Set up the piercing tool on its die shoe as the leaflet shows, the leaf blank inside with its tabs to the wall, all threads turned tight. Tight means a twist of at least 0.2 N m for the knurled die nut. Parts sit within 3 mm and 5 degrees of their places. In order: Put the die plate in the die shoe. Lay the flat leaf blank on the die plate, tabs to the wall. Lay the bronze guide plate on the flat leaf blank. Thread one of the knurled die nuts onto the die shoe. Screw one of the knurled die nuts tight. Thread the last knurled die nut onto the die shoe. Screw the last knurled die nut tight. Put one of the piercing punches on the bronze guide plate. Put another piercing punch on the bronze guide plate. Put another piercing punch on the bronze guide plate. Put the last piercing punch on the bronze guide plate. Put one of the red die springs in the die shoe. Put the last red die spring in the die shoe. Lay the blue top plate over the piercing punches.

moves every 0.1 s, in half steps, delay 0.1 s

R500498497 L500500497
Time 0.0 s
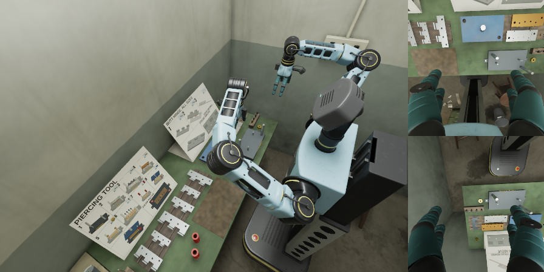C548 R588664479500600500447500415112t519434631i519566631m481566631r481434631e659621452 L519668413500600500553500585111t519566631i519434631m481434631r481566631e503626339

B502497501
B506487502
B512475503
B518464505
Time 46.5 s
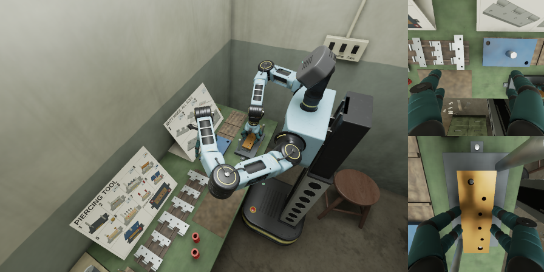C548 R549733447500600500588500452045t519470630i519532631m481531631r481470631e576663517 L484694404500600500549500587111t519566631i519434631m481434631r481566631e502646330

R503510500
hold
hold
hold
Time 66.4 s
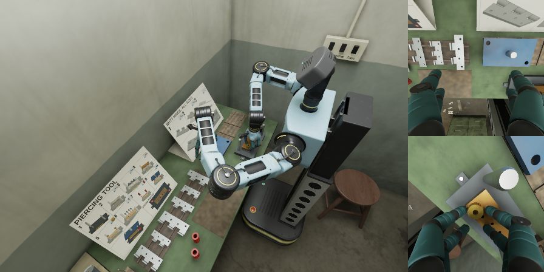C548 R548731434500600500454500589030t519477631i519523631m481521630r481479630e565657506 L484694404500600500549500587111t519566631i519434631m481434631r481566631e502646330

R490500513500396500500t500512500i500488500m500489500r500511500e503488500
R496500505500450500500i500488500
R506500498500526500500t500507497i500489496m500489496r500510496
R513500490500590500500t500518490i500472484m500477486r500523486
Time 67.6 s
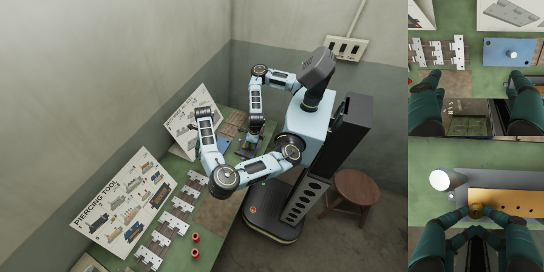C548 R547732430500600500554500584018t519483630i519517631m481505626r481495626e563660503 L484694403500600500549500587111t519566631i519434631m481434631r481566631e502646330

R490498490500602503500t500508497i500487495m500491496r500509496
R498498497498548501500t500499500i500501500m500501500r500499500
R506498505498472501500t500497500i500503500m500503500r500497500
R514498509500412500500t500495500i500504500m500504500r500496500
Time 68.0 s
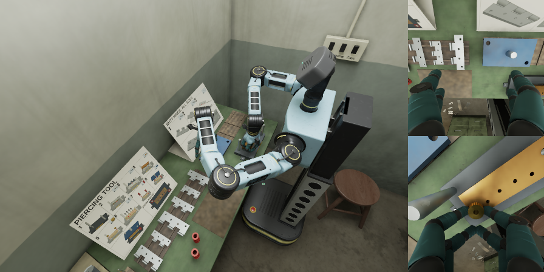C548 R546732428500600500589500545022t518481630i519519631m481506627r481493627e561661501 L484694404500600500549500587111t519566631i519434631m481434631r481566631e502646330

R517498515500370500500
R517498519500354500500
R511498521500348500500t500500501m500509502r500491502
R507500525500348500500t500500501i500501500m500511503r500489503
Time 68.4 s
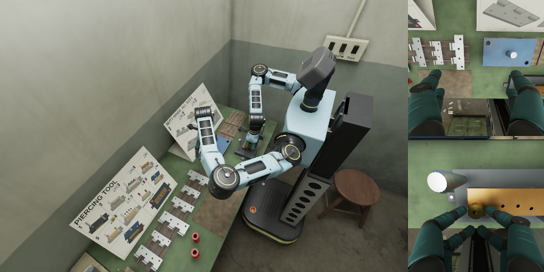C548 R548731431500600500539500592029t518477630i519522631m481510627r481490627e563659503 L484694404500600500549500587111t519566631i519434631m481434631r481566631e502646330

R501500524500348500500m500511503r500489503
R497500525500348500500t500499500m500508502r500492502
R491498522500348500500m500505502r500495502e509482508
R489498519500356500500r500497501
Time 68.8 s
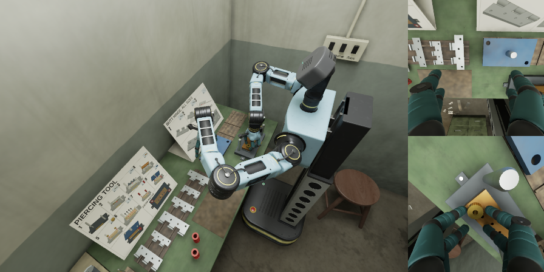C548 R548731435500600500454500589030t518477631i519523631m481521630r481479630e565657506 L484694404500600500549500587111t519566631i519434631m481434631r481566631e502646330

R491498512500398500500m500502501
R495500506500444500500
R500500503
hold
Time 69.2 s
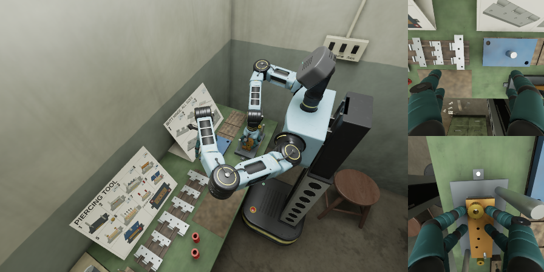C548 R546731436500600500414500551031t518476631i519523631m481523631r481477631e566655507 L484694404500600500549500587111t519566631i519434631m481434631r481566631e502646330

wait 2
Rt500511500i500488500m500488500r500511500
R503500498500508500500
R508500494498548501500t500511500i500489500m500489500r500511500
R514500489500596503500t500507497i500488495m500490495r500509496
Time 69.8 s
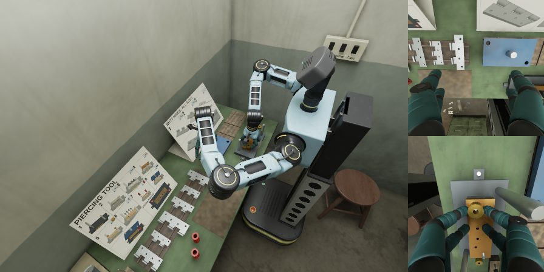C548 R546731436500600500414500551021t518481632i519519632m481516631r481483631e566655507 L484694404500600500549500587111t519566631i519434631m481434631r481566631e502646330

R515502483500632500500t500518490i500470483m500476485r500523486
R513502480500648500500t500528482i500457468m500466472r500534473
R507500477500652500500t500529483m500471477r500530477
R505498476500652500500t501531483i500456468m500470477r500530477e487508483
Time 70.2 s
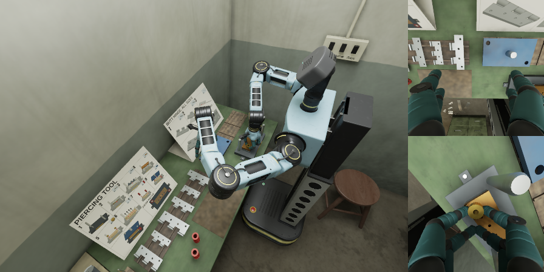C548 R548732434500600500460500592019t518482630i519517631m481504626r481494626e565657506 L484694404500600500549500587111t519566631i519434631m481434631r481566631e502646330

R499498476498652501500e488512484
R493498478498652501500e488512484
R488498481498654501500
R485498484500646500500t500524489i500464479m500477484r500524484
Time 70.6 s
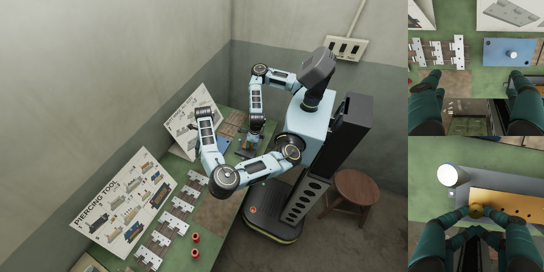C548 R548732430500600500545500589018t519483630i519517631m481504626r481495626e563659503 L484694404500600500549500587111t519566631i519434631m481434631r481566631e502646330

R490498490500604500500t500509497i500487495m500491496r500509496
R495498496501548502500t500499500i500501500m500501500r500499500
R505498504500472503500t500497500i500503500m500503500r500497500
R513498510498410501500t500495500i500504500m500504500r500496500
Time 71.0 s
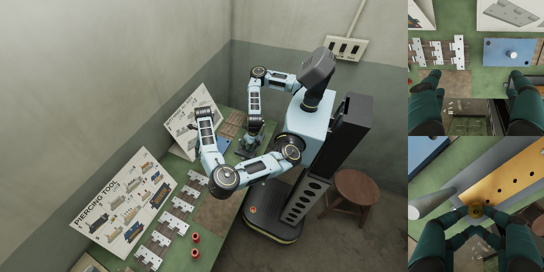C548 R546732428500600500590500544021t519482630i519518631m481505627r481493627e561661501 L484694404500600500549500587111t519566631i519434631m481434631r481566631e502646330

R518498517500370500500
R517500519500354500500t500499500
R511500521500348500500i500502499m500508501r500493501
R507500522500348500500t500500501i500501500m500511503r500490503
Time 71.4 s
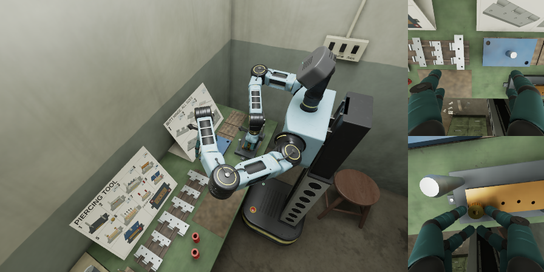C548 R547732430500600500549500587029t519477630i519522631m481509627r481490627e563659503 L484694404500600500549500587111t519566631i519434631m481434631r481566631e502646330

R501498524500348500500i500501500m500512503r500490503
R497498525501348502500t500499501m500509503r500492503
R491498522500348500500e511480514
R489500519500356500500t499506500i500494500m500496501r500504501
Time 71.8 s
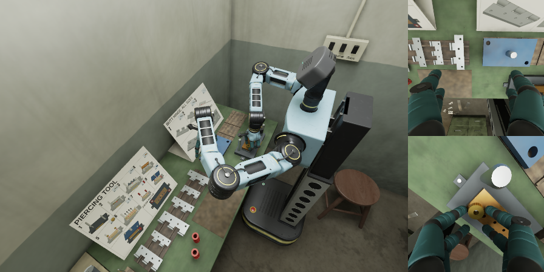C548 R548731434500600500465500594030t519477631i519523631m481520630r481480630e565657506 L484694404500600500549500587111t519566631i519434631m481434631r481566631e502646330

R493500513500396500500t499512500i500488500m500490501r500511501
R498500507500450500500i500488500m500489500
R506500498500526500500t500508497i500488496m500490496r500511496
R511500491500590500500t500518489i500471483m500476485r500524485
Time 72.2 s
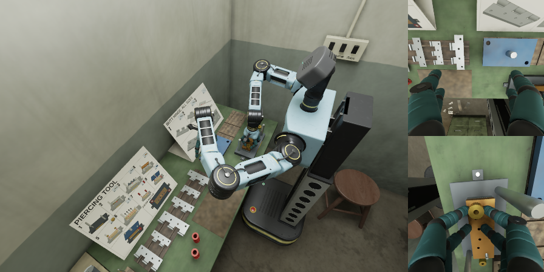C548 R546731436500600500415500553021t518482633i519519632m481514631r481486632e566655507 L484694404500600500549500587111t519566631i519434631m481434631r481566631e502646330

R513502485500630500500t500528482i500458470m500467474r500533473
R513500480500648500500m500472478r500528477
R510498477500652500500t500532483i500457470m500471478r500529477
R505498476500652500500m500471478e487508483
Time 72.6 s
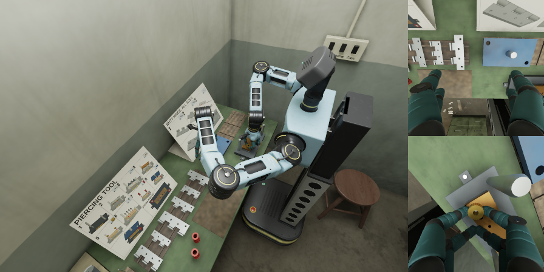C548 R548732434500600500460500592018t518483630i519517631m481505626r481495626e565657506 L484694404500600500549500587111t519566631i519434631m481434631r481566631e502646330

R500498477498652501500i500457469e487510480
R496498478498654501500
R490498480498654501500
R488498484500646500500t500524488i500465479m500477484r500523484
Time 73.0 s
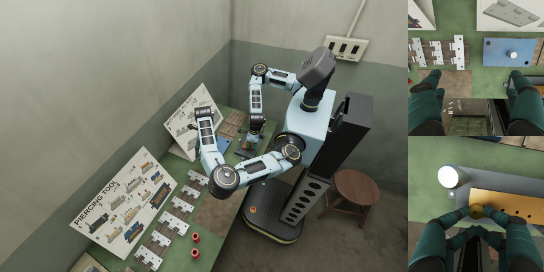C548 R548732430500600500545500589018t518483630i519517631m481505626r481495626e563659503 L484694404500600500549500587111t519566631i519434631m481434631r481566631e502646330

R491498489500602500500t500509497i500487495m500492496r500509496
R496498495500546500500t500499500i500501500m500501500r500499500
R507498502500472500500t500497500i500503500m500503500r500497500
R514498509500412500500t500495500i500504500m500504500r500495500
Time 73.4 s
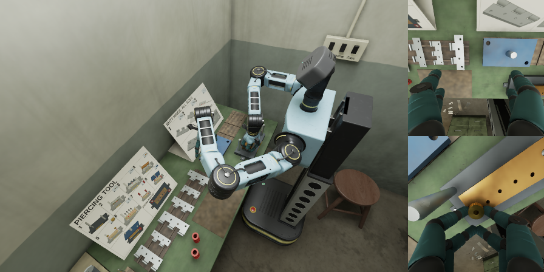C548 R545732428500600500590500544021t518482630i519519631m481506626r481494627e561661501 L484694404500600500549500587111t519566631i519434631m481434631r481566631e502646330

R517498515501372502500t500494500i500504499m500510502r500489502
R516500521501354502500i500504500m500512504r500487504
R513500523500348500500t500499500i500502500m500512504r500488503
R508500524500346500500r500492502
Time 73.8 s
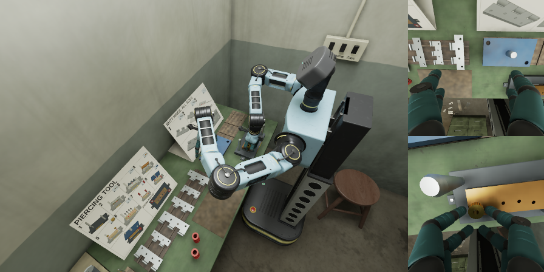C548 R547732430500600501549500587031t518476630i519523631m481514628r481485629e562660503 L484694404500600500549500587111t519566631i519434631m481434631r481566631e502646330

R501498524500348500500m500505501r500495501
R495498524500348500500t500500501m500503501
R491498522500348500500e510480510
R489500519500356500500
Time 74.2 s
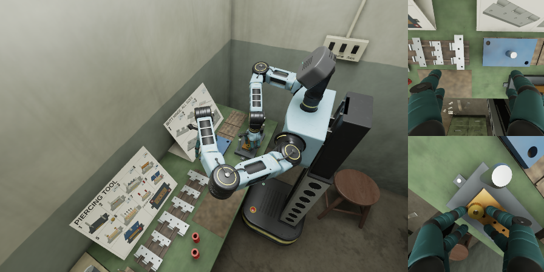C548 R548732434499600500465500594031t518476631i519524631m481522631r481478631e565657506 L484694404500600500549500587111t519566631i519434631m481434631r481566631e502646330

R493500513500398500500m500501500
R496498508500444500500
R500498503
hold
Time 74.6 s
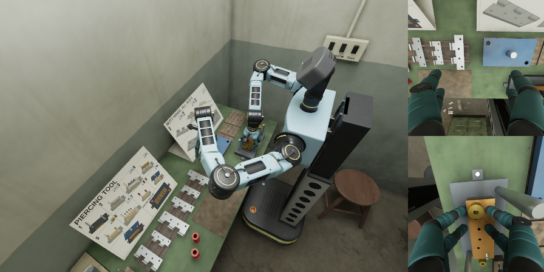C548 R546732436500600500415500553032t518476631i519524631m481523631r481477631e566655507 L484694404500600500549500587111t519566631i519434631m481434631r481566631e502646330

hold
hold
Rt501513499i500489500m500488500r500511500
R503500500502508499500i500488500
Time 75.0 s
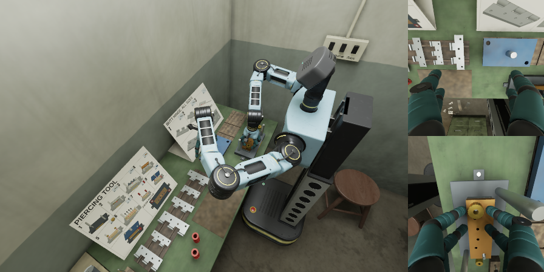C548 R546732436500600500414500551031t518476631i519524631m481523631r481477631e566655507 L484694404500600500549500587111t519566631i519434631m481434631r481566631e502646330

R506502495502548499500t500511500i500488500m500489500r500511500
R513502490500594500500t500506497i500492497m500494497r500506497
R513502485500630500500t500518491i500474486m500479488r500521488
R513502480500648500500t500528483i500460473m500467476r500533476
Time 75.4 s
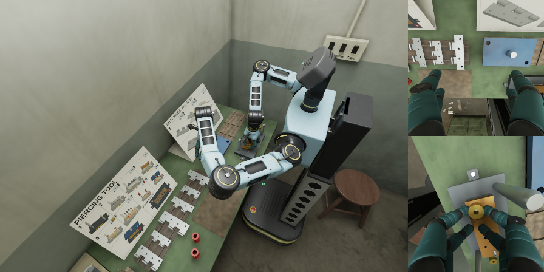C548 R547731435500600500433500575021t518482632i519519632m481511630r481489630e565655506 L484694404500600500549500587111t519566631i519434631m481434631r481566631e502646330

R509500478500652500500t500531482i500457470m500468475r500532476
R505500476501654502500t500532482i500456469m500470477r500530477
R497500477501654502500
R494498479501654502500r500529478
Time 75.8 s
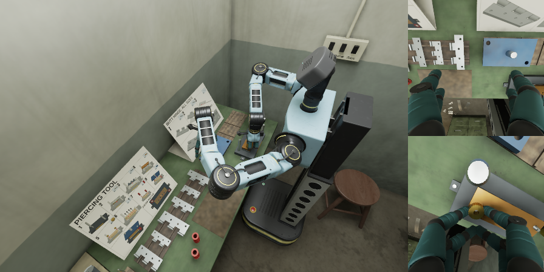C548 R548732431500600501514499599018t518484630i519518631m481505626r481495626e564658504 L484694404500600500549500587111t519566631i519434631m481434631r481566631e502646330

R488498481498654501500
R488498484498644501500t500525488i500464479m500476484r500523484e492512486
R490498490498602501500t500509497i500487495m500491496r500508496e495502494
R498498497501546502500t500499500i500501500m500501500r500499500e496496495
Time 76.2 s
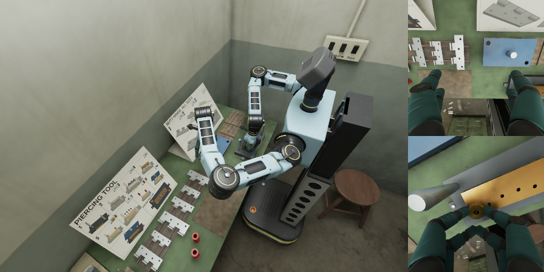C548 R546732428500600500584500554018t518483630i519518631m481505627r481495626e562661501 L484694404500600500549500587111t519566631i519434631m481434631r481566631e502646330

R507500502501472502500t500497500i500503500m500503500r500497500
R514500509500412500500t500495500i500504500m500505500r500496500
R517500515500372500500t500494500i500505500m500511502r500489502
R516498521500354500500m500512503r500487503
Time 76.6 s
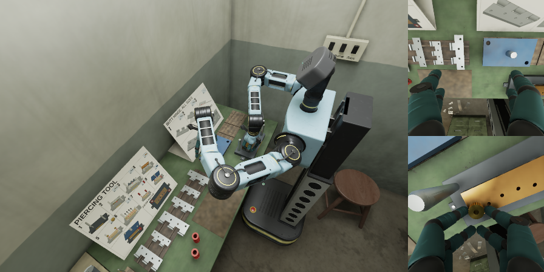C548 R547732429500600501574500567026t518479631i519522631m481509627r481492627e561660501 L484694404500600500549500587111t519566631i519434631m481434631r481566631e502646330

R513498523500348500500t501498500i500501500m500511503r500488504
R508498524499348498500m500508502r500492503
R501500524499348498500r500495502
R495500524500348500500m500503501
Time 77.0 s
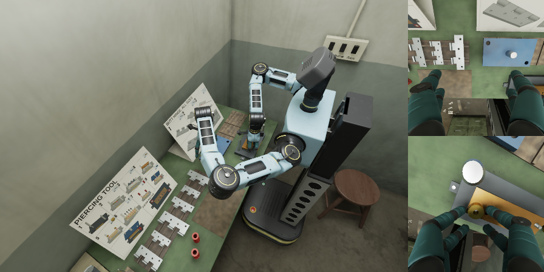C548 R548732432500600500497500600032t519476631i519524631m481521630r481479631e563658504 L484694404500600500549500587111t519566631i519434631m481434631r481566631e502646330

R491500522500348500500
R489498519500356500500t500505500i500493500m500495501r500506500e506484505
R493500513500396500500t500511500i500487500m500489500r500512500
R498500507500450500500t500511500m500488500
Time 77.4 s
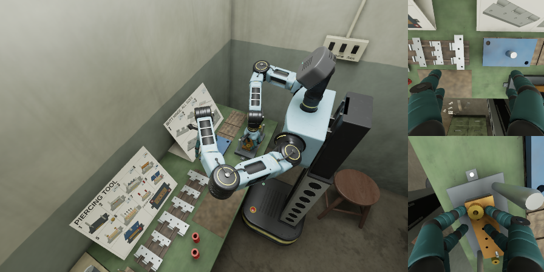C548 R546732436500600500423500564027t519478631i519521631m481521631r481480631e565656506 L484694404500600500549500587111t519566631i519434631m481434631r481566631e502646330

R506500498500526500500t500504498i500492497m500493497r500507497
R513500490500590500500t499515492i500474486m500479488r500521488
R515502483500630500500t499525485i500460472m500468476r500532476
R514500479500648500500t500529484i500457469m500468475r500532475
